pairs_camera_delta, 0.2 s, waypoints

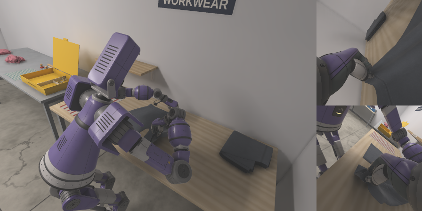R -7 179 1023, -7 84 53, -81 -36 46, 1, tips 16 44 123, 22 60 124, 4 58 126, -13 55 121. L 134 53 1379, 26 66 71, -90 -9 42, 2, tips 16 -36 125, 22 -54 125, 8 -51 127, -12 -47 122. Base. Camera 1639, 7 -84 -53

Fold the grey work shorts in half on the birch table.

R: position x=-16 y=-25 z=+0 rotation rx=+0.0 ry=-0.4 rz=-0.3 grip=-1 thumb thumb_x=+3 thumb_y=+25 thumb_z=-12 index index_x=-1 index_y=-14 index_z=-6 middle middle_x=+1 middle_y=-11 middle_z=-5 ring ring_x=+0 ring_y=+1 ring_z=+0 | L: position x=-10 y=-11 z=+1 rotation rx=+0.4 ry=+1.4 rz=-1.2 grip=-2 thumb thumb_x=+3 thumb_y=-34 thumb_z=-16 index index_x=-2 index_y=+16 index_z=-8 middle middle_x=-3 middle_y=+13 middle_z=-6 ring ring_x=+0 ring_y=+0 ring_z=+0 | base forward=+0 left=+0 turn_left=+0.0
